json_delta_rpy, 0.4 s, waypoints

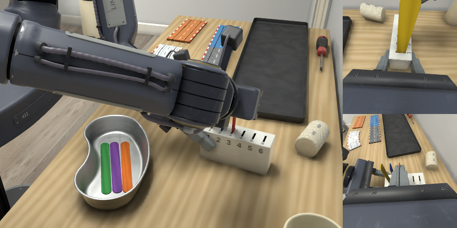R 622 -72 141, 12 86 -50, 99 -14 0, 0. L 585 -57 41, 82 -12 -56, -14 -99 0, 44. Camera 687 -674 494, -24 80 -54, 96 29 0

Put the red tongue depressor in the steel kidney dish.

{"right": {"position": {"x": 0.0, "y": -2.6, "z": 49.6}, "rotation": {"roll": -0.1, "pitch": -0.1, "yaw": 0.0}}, "left": {"position": {"x": -0.1, "y": 0.0, "z": 0.1}, "rotation": {"roll": 0.0, "pitch": -0.1, "yaw": 0.0}, "grip": 0.31}}
